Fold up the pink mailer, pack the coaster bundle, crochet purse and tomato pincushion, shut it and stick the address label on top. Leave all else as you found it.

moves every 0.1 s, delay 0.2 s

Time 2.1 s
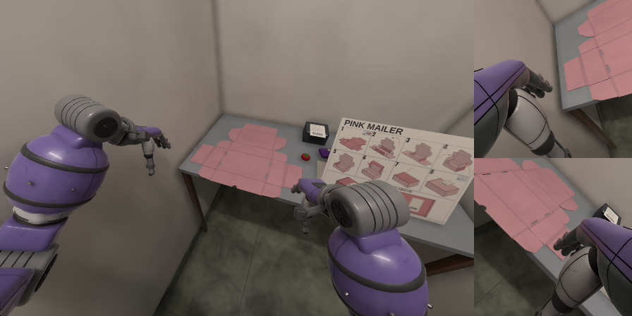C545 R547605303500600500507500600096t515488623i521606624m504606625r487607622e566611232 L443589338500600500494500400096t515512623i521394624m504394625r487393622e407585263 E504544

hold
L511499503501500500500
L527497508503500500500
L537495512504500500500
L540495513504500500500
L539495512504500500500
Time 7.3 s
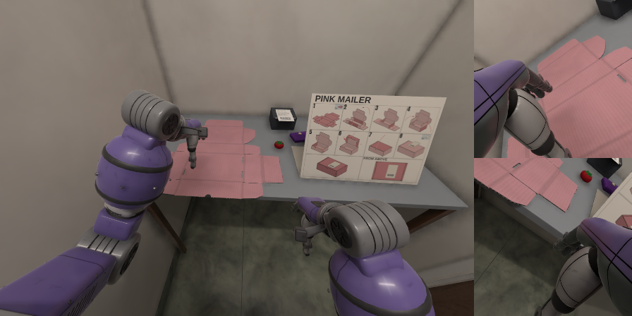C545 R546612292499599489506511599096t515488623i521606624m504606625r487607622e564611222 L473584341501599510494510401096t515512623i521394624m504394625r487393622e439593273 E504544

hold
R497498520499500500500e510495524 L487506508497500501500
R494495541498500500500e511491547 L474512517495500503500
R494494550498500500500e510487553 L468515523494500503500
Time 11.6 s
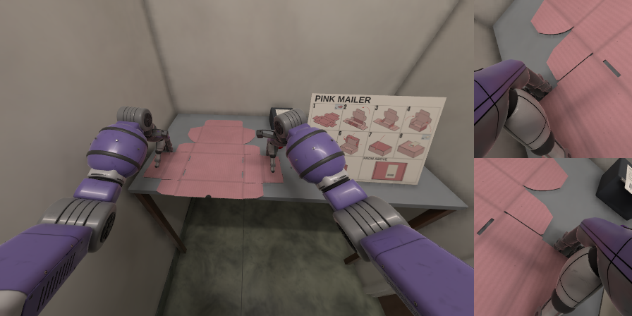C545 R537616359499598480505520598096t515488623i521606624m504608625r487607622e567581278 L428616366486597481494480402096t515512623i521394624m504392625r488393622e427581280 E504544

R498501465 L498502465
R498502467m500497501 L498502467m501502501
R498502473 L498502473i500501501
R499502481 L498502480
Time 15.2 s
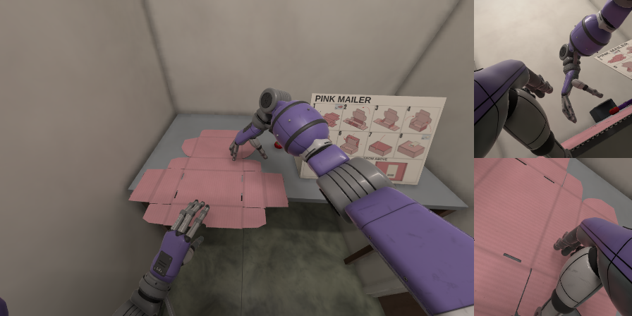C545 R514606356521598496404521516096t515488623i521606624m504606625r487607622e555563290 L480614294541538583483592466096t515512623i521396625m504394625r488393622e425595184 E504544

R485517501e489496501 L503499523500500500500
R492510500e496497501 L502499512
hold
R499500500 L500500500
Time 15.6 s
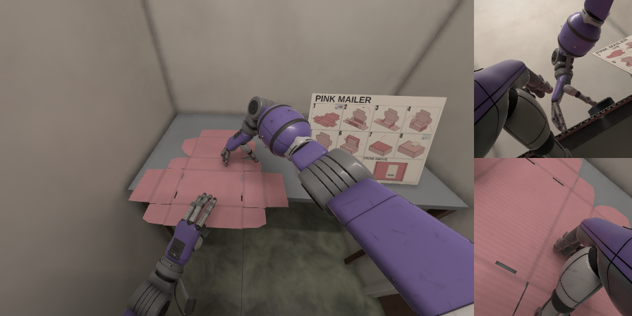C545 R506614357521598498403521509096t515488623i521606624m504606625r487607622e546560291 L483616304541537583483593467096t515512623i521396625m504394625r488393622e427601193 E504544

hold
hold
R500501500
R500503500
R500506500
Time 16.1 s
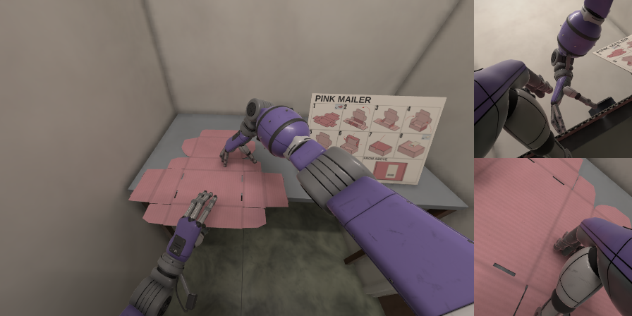C545 R506615357521598498403521509096t515488623i521606624m504606625r487607622e546559291 L483616305541537583483593467096t515512623i521396625m504394625r488393622e427601194 E504544

R501508500500500500500
R501509499
R502510499
R502510499m499503501
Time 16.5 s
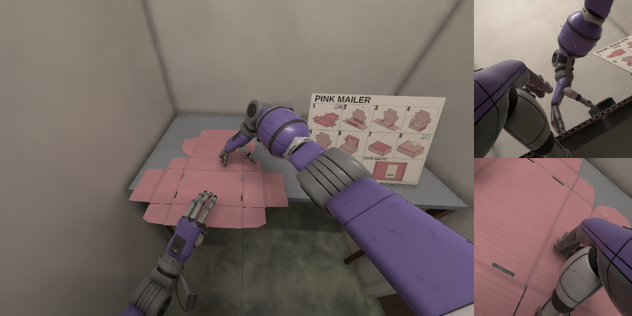C544 R505615358520598499402520509096t515488623i521606624m505605625r487607622e545560292 L483616305541537583483593467096t515512623i521396625m504394625r488393622e427601194 E504544

hold
Rm499504501
Rm499505501
Rm498506501
R502510499 L500496501
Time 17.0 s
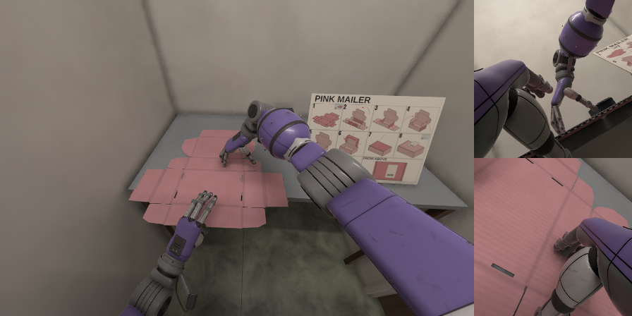C544 R505616358518598499402518509096t515488623i521606624m505604625r487607622e546560291 L483616305541537583483593467096t515512623i521396625m504394625r488393622e427601195 E504544

R502511499m498507501 L500481501
L500464502
Rm498508500 L500454505
R502512499m497509500 L500449509
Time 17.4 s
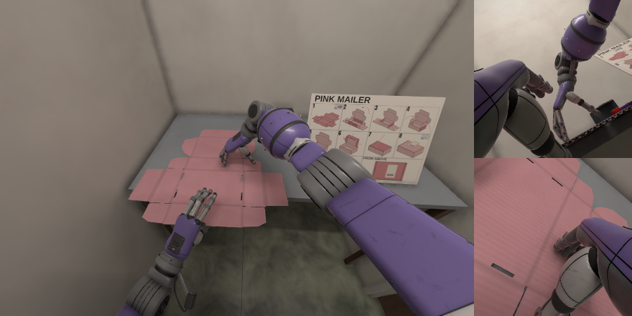C544 R505616358517598499402517509096t515488623i521606624m505603625r487607622e546560292 L483611305541537583483593466096t515513623i521396625m504394625r488393622e427601194 E504544

Rm497510500 L500449514
L500450520
Rm497511500 L501454525t500498501
Rm497512499 L501456530t500497501
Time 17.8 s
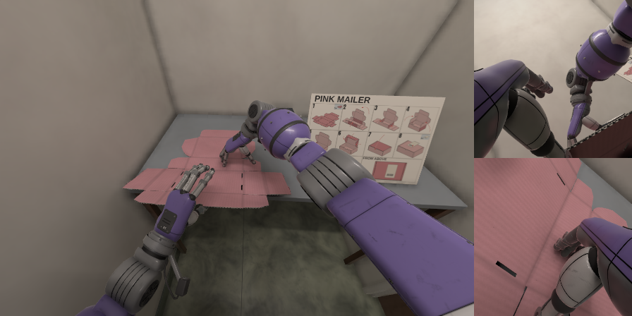C544 R505616358517599500402517509096t515488623i521606624m505603625r487607622e546560292 L483588310541538583483593466096t515514622i521396625m504394625r488393622e425601196 E504544

L501459536
Rm496513499 L501465539
L501469541t500496501
Rm496513499 L501477539
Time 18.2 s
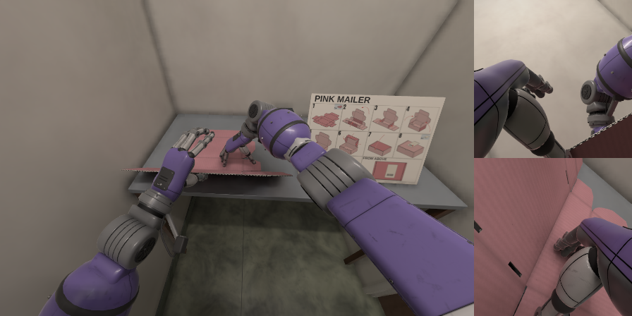C544 R505616358517599500402517509096t515488623i521606624m505604626r487607622e546560292 L484570323541538583483593466096t515514622i521396625m504394625r488393622e426607214 E504544

Rm496514498 L501483534
L500488529t500496501
Rm496514498 L500494520
L500499508
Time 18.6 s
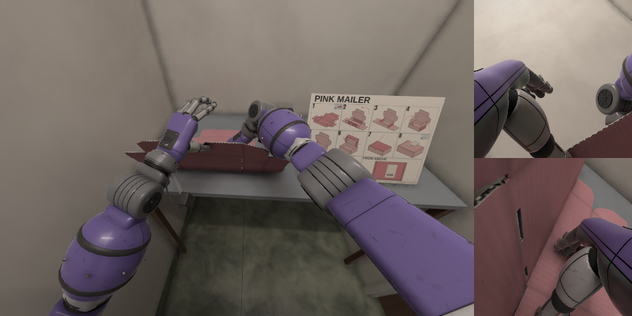C544 R505616358517599500402517509096t515488623i521606624m504605626r487607622e546560292 L485560338541538583483593466096t515514622i521396625m504394625r488393622e428607237 E504544

L499508486
Rm497514498 L498516469
L497522462t500497501
L498525464
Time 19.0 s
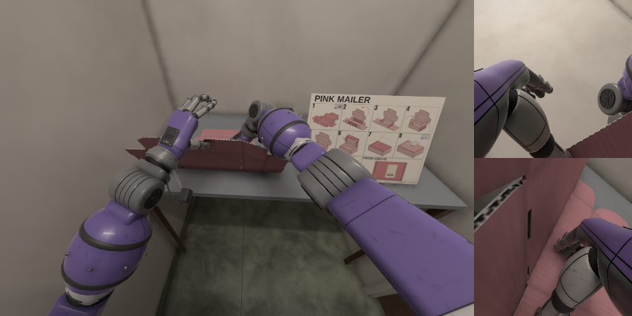C544 R505616358517599500402517509096t515488623i521606624m504606625r487607622e546560292 L485561336541537583483593467096t515511623i521396625m504394625r488393622e428606239 E504544

L498529467
L498533468t500499500
Rm498514498 L499535472
L497538476
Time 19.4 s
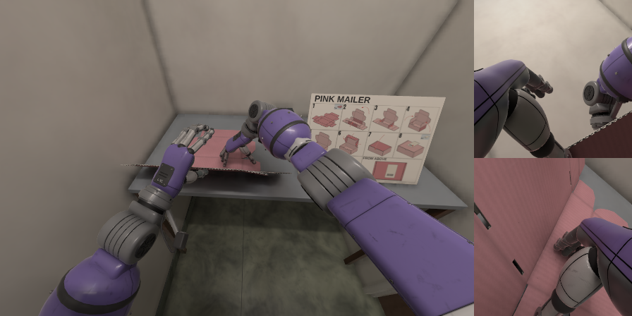C544 R505616358517599500402517509096t515488623i521606624m503606625r487607622e546560292 L484572320541537583484593467096t515509624i521396625m504394625r488393622e427607216 E504544

L488538482498500500500t500502500
L481537487497500501500t500503500
L481528492497501501500
Rm498514497 L486519496498500501500
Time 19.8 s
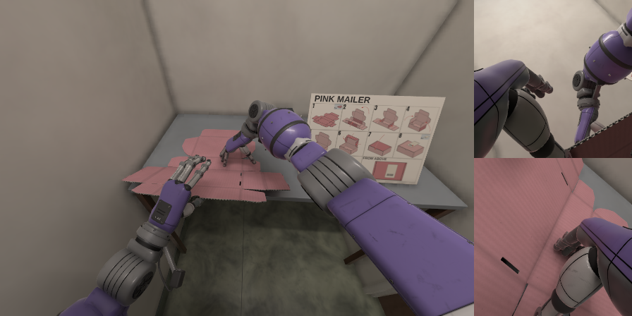C544 R505616358517599500402517509096t515488623i521606624m504606625r487607622e546560292 L480588310541538583483592465096t515510623i521396625m504394625r488393622e424602198 E504544

L492511499
hold
hold
hold
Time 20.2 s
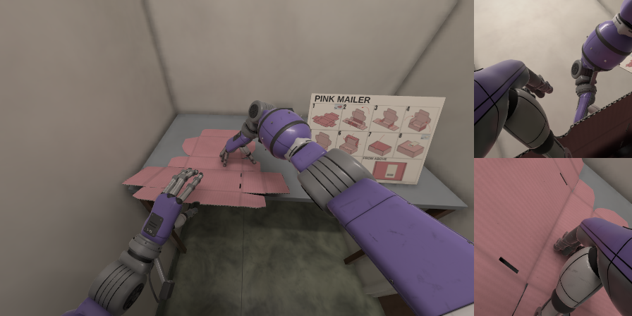C544 R505616358517599500402517509096t515488623i521606624m504607625r487607622e546560292 L475595308541540582482592464096t515512623i521396625m504394625r488393622e419597194 E504544

Rm497514498
hold
L500501502
L499501503
L499501503
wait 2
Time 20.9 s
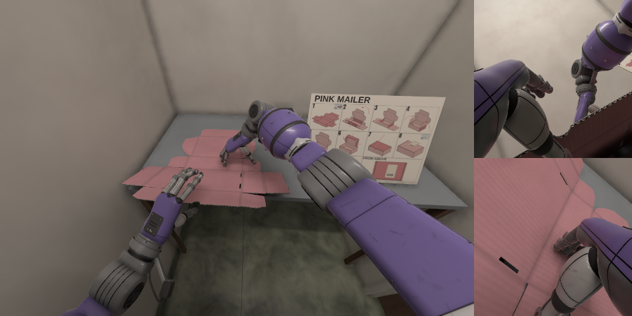C544 R505616358517599500402517509096t515488623i521606624m504607625r487607622e546560292 L475595308540540582482592464096t515512623i521396625m504394625r488393622e419597194 E504544

R502496494m497513499e511502498
R503483487498501496500e525506497 L499503501
R499478476499503499500m501499500e532516493 L499509500499500500500
R494483466499505502500m502489501 L499517497499499501500
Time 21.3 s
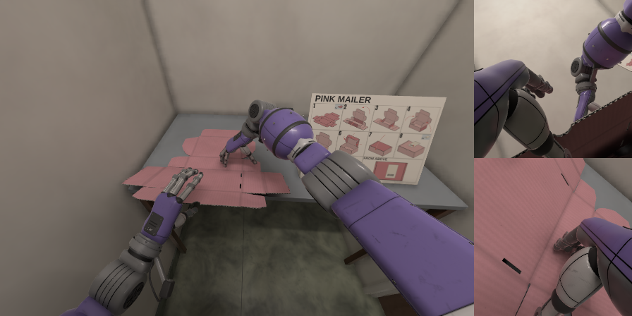C545 R506614356519598499402519509096t515488623i521606624m502618624r487607622e548561291 L475595308541540582482591464096t515512623i521396625m504394625r488393622e419597194 E504544

R492487461499506503500m502488501 L498521497499498501500
R493489461499505503500 L497521498499498500500
R495497461499503502500 L497521499499498500500
R497506461 L498522498499498501500
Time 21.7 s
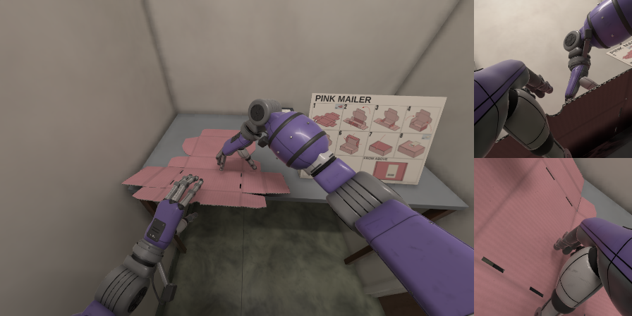C545 R503606341516599498403516516096t515488623i521606624m503608625r487607622e562570286 L474602307539542582482591462096t515512623i521396625m504394625r488393622e420597193 E504544

R499517468 L498522498499498501500
R500523478 L498521498499498500500
R500524489 L498517499499498500500
R500521496 L498513499
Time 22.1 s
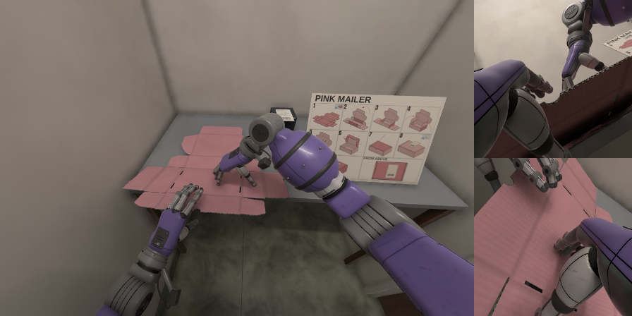C545 R502610327515599497403515518096t515488623i521606624m503607625r487607622e569579279 L473611307536543583483590461096t515512623i521396625m504394625r488393622e423598192 E504544

R500513499 L499506499499499500500
R500505500500500500500 L500502500
hold
Rm501501501
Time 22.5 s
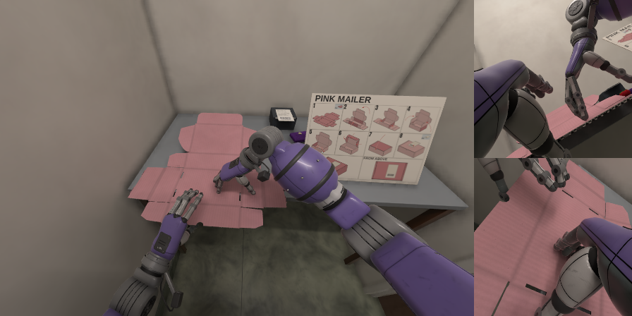C544 R502616325514599497403514518096t515488623i521606624m504606624r487607622e570583276 L473616306535544583484590459096t515512623i521396625m504394625r488393622e425599191 E504544

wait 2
Rm500502501 L500500500
L500500499
Rm500502501
hold
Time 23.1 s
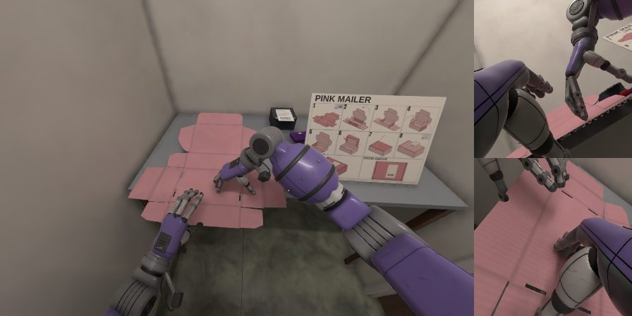C545 R502616325513599498403513518096t515488623i521606624m504605625r487607622e571583275 L473616306534544583484590459096t515512623i521396625m504394625r488393622e425599191 E504544

hold
R500506499m500503501
R500509499
R501512499
R501514499m500505500
R501516499
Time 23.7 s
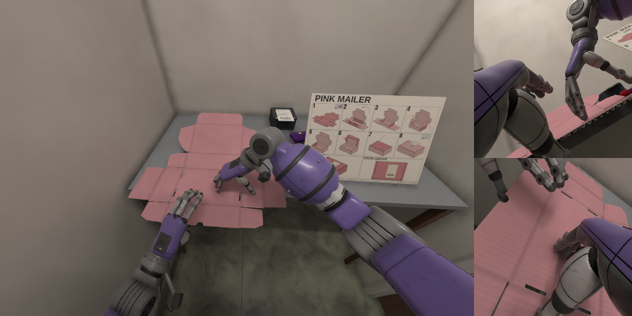C544 R502616325512599498402512518096t515488623i521606624m504604626r487607622e571583275 L473616306534544583484590459096t515512623i521396625m504394625r488393622e425599191 E504544

R502516499
R502516499m499507501
Rm499508501
hold
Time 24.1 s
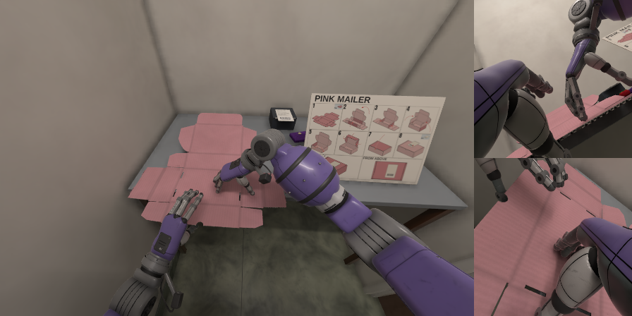C544 R501617326510600499402510518096t515488623i521606624m505604625r487607622e571584274 L473616306534544583484590459096t515512623i521396625m504394625r488393622e425599191 E504544

Rm498509501
Rm498510501
R502516499 L497496504498501501500
R502517499m498511500 L495487508495502503500
R502518499m498512500 L496481511490502504500
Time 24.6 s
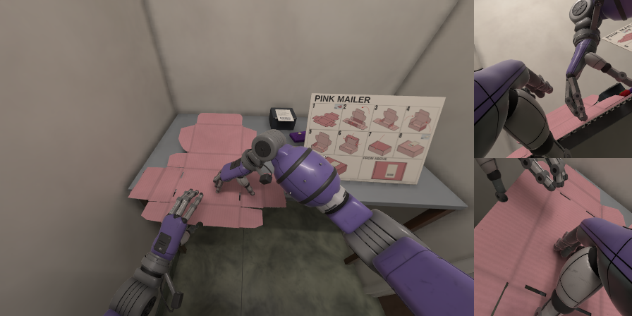C544 R501617326509600500402509518096t515488623i521606624m505603625r487607622e571584274 L473615306535544583483590459096t515512623i521396625m504394625r488393622e425599191 E504544

L500480512486501506500
Rm498512500 L502481514484501507500
R501518499m498512500 L503481517483500507500
Rm498513500 L504484520482500508500t498494502
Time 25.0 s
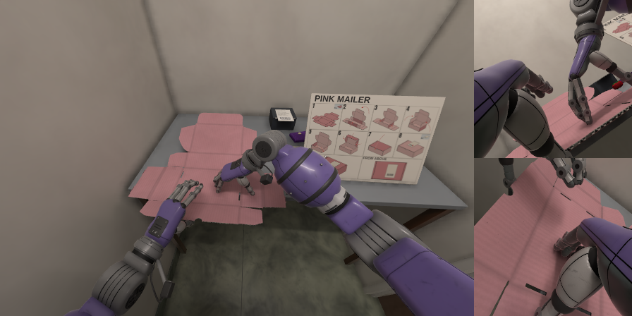C544 R501617326508600500402508518096t515488623i521606624m504604625r487607622e571585274 L472609310532560573476580445096t517516622i521396625m504394625r488393622e419597194 E504544

L505487521483500507500t498492503
R501518498m499509501 L504491522485500507500t498491503
L503494524485500507500t499490503
R501519498 L503498526485500506500t500490503
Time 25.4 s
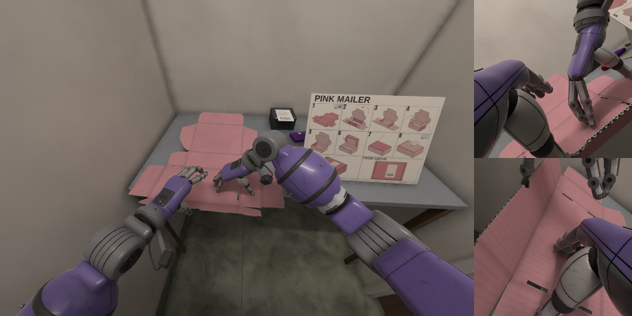C544 R501617326508600500402508519096t515488623i521606624m503608624r487607622e571585274 L473603317525580555468561427096t514517621i521396625m504394625r488393622e416601210 E504544

Rm500508501 L504501527484500506500t500491503
L501504522484501505500e506496548
L497507516483501502500t501493502
Rm500508501 L495508509486500500500
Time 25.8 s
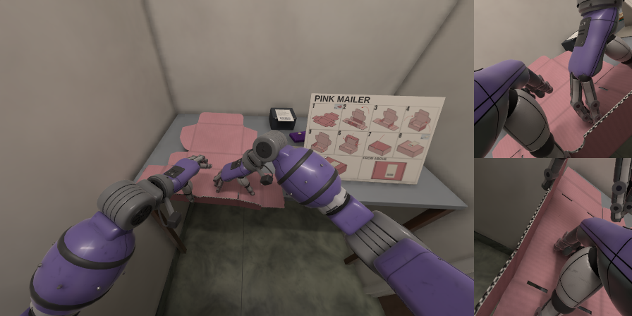C544 R501617326507600501402507519096t515488623i521606624m503608625r487607622e572585274 L475602326516592535463539416096t514513623i521396625m504394625r488393622e417602233 E504544

R501519498 L496505505493500499500
Rm501507501
Lt497497501
Lt497498500
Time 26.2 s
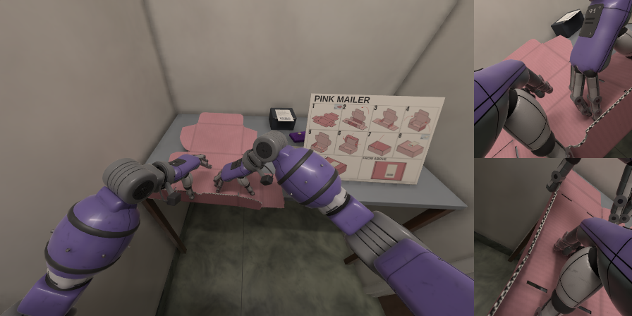C544 R501617326507600501402507519096t515488623i521606624m503608625r487607622e572585274 L473604327516597520463525411096t517509624i521396625m504394625r488393622e417600244 E504544

Rm501506501 Lt496498500
Lt496498500
L498504504499500500500t496499500
L493508505492499499500
Rm500505501 L488512507485497498500
L488513507485496497500
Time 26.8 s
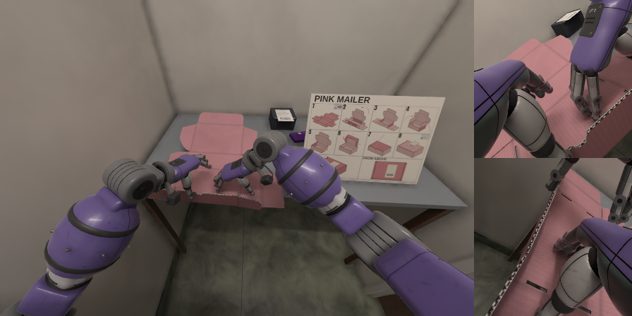C544 R501617326507600501402507519096t515488623i521606624m504608625r487607622e572585274 L473604327516597520463525411096t516511623i521396625m504394625r488393622e417600244 E504544

L491511505489497497500t497497500
L492509503491498498500
Rm501504501 L492509503491497498500
L492509502490497498500t498497501
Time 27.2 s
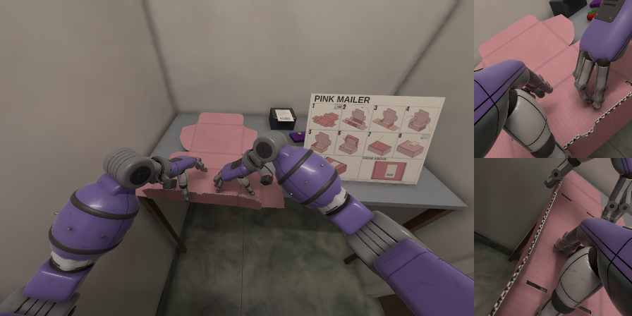C544 R501617326507600501402507519096t515488623i521606624m504608625r487607622e572585274 L469608328519598502468508406096t515511623i521396625m504394625r488393622e417598249 E504544

L493509502490497497500t498497500
L492510502491497497500
L492510502491496497500
Rm501503501 L492510502490496497500t498497501
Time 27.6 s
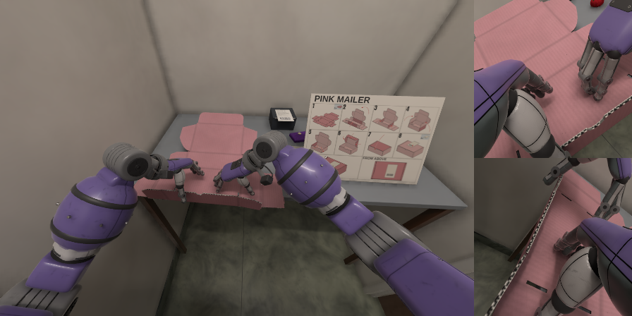C544 R501617326507600501402507519096t515488623i521606624m504608625r487607622e572585274 L466610327522597489472496404096t515511623i521396625m504394625r488393622e417597251 E504544

L493509502490496497500t498498501
L492509501490496497500
L492509502491496497500
Rm501502502 L495510502494498497500
